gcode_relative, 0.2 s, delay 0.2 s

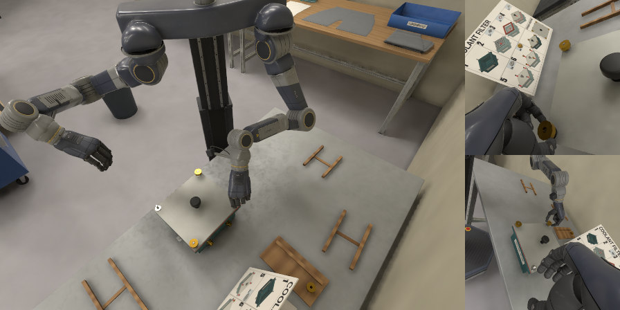R 266 -436 322, 0 -1 -100, 26 97 -1, 40, tips 15 19 124, 21 74 126, 4 74 125, -13 75 122, -28 76 109. L 412 -19 128, 0 0 -100, -95 30 0, 15, tips 17 -25 124, 15 -67 125, 6 -44 69, -10 -42 62, -22 -40 56. Base. Camera 855 -88 916, -64 10 -76, 22 97 -5

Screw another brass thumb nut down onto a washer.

T1 G91 G1 X0.0 Y0.0 Z0.0 A0.0 B0.0 C0.0 S39.8
T2 G91 G1 X0.0 Y0.0 Z0.0 A0.0 B0.0 C0.0 S0.0
T2 M100 (thumb) -1.2 0.3 -1.0
T2 M100 (index) 1.1 0.2 -1.3
